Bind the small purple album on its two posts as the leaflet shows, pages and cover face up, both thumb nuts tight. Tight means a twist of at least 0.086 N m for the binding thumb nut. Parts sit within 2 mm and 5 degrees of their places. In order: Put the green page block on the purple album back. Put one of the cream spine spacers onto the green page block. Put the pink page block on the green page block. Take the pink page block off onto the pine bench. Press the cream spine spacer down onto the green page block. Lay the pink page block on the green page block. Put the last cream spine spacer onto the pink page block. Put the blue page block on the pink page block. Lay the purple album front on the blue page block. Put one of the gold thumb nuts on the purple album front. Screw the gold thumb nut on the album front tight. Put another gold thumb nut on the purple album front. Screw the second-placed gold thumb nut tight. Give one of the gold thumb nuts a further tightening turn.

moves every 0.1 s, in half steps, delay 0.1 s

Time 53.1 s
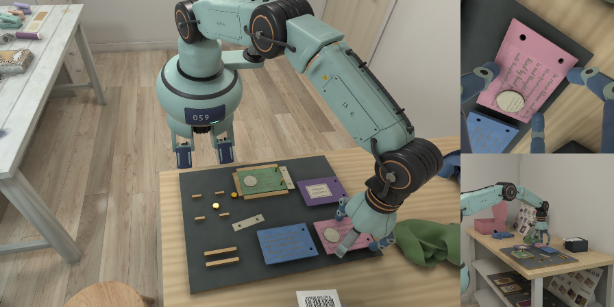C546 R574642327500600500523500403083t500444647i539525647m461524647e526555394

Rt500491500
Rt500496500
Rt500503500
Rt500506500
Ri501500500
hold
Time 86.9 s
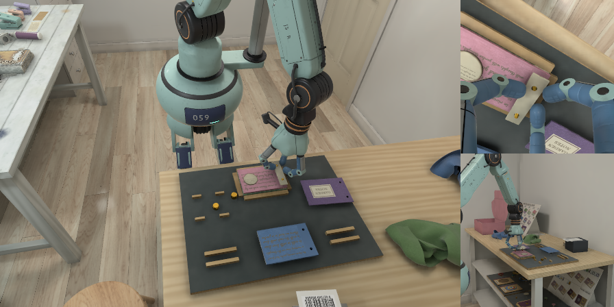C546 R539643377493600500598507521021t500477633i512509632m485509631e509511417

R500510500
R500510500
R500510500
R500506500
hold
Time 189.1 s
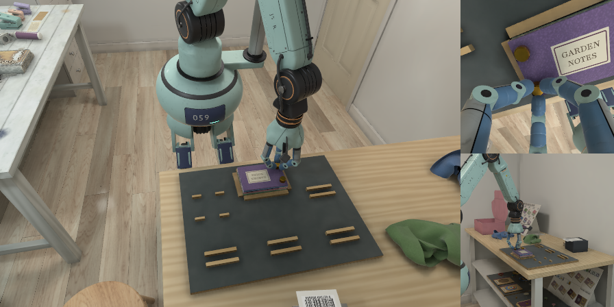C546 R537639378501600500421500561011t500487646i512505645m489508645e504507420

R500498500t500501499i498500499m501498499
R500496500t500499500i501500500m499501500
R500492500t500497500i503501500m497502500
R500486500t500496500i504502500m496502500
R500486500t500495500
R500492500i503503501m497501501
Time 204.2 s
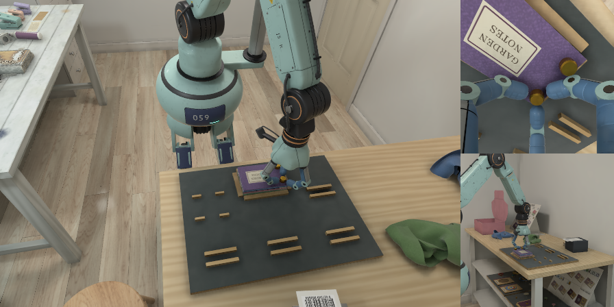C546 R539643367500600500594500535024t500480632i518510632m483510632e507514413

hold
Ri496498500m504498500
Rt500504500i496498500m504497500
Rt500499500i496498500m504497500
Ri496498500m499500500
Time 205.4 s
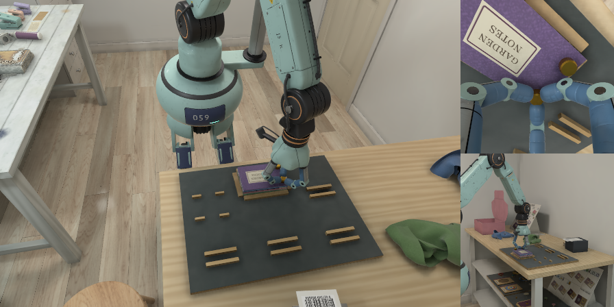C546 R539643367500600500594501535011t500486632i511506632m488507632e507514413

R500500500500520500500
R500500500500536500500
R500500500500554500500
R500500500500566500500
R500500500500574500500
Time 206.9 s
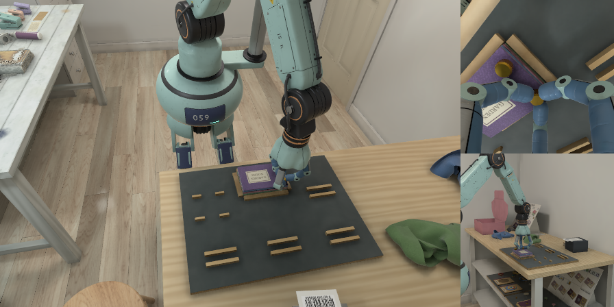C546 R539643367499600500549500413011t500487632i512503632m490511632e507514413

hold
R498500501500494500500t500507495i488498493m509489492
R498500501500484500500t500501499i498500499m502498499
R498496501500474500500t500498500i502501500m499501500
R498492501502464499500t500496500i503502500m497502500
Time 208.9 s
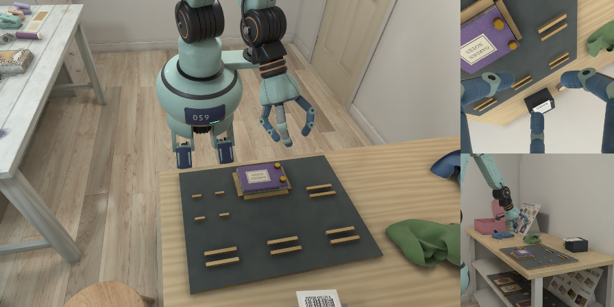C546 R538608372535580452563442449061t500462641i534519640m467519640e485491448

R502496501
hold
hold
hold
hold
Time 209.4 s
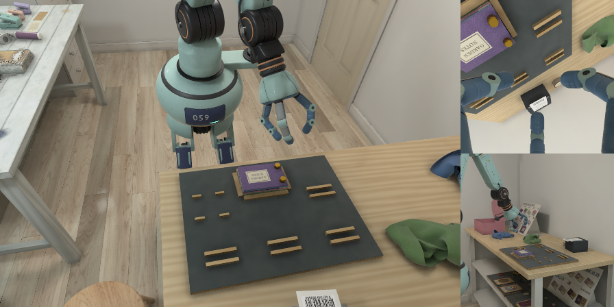C546 R539608372536579450562440450061t500462641i534519640m467519640e485491448

hold
hold
hold
hold
hold
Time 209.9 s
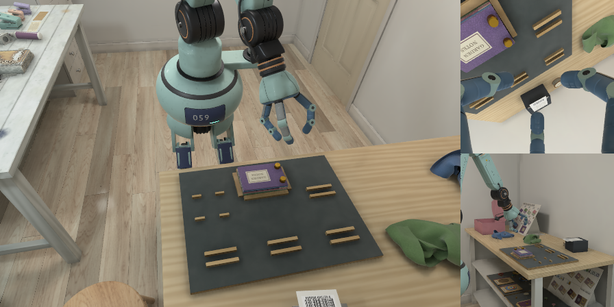C546 R539608372536579450562440450061t500462641i534519640m467519640e485491448

done
